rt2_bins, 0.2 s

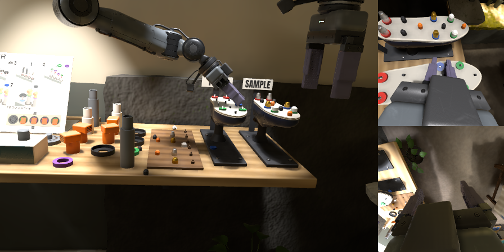R 525 -101 286, 0 0 -100, 0 -100 0, 94. L 480 293 183, 72 -19 -67, -25 -97 1, 21. Base. Camera 239 -600 345, 10 96 -27, 99 -8 6

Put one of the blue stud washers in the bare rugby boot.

0 128 128 128 128 128 128 0 128 129 125 128 128 128 210 128 128 128
